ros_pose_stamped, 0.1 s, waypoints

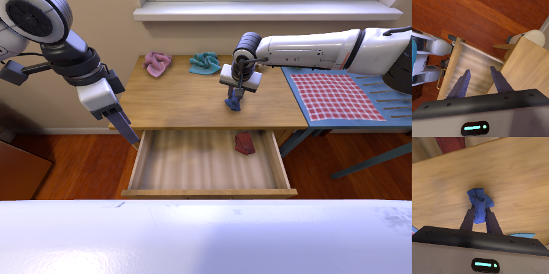R 607 -124 836, 34 -6 -94, 34 94 6, 27. L 365 214 945, -3 -1 -100, 83 56 -3, 61. Base. Head 0 58. Camera 139 0 1272, 53 0 -85, 0 -100 0
right_pose: {position: {x: 0.6074, y: -0.1235, z: 0.8365}, orientation: {x: 0.173, y: 0.969, z: 0.000, w: 0.174}}
right_gripper: {position: 0.0274}
left_pose: {position: {x: 0.3654, y: 0.2143, z: 0.9449}, orientation: {x: -0.471, y: -0.882, z: 0.010, w: 0.013}}
left_gripper: {position: 0.0609}
base: {forward: 0.0000, left: 0.0000, turn_left: 0.000}
head: {pan: -0.001, tilt: 1.013}

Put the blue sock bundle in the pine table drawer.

right_pose: {position: {x: 0.6069, y: -0.1231, z: 0.8415}, orientation: {x: 0.171, y: 0.970, z: -0.002, w: 0.171}}
right_gripper: {position: 0.0268}
left_pose: {position: {x: 0.3661, y: 0.2140, z: 0.9448}, orientation: {x: -0.477, y: -0.879, z: 0.008, w: 0.013}}
head: {pan: -0.005, tilt: 1.012}
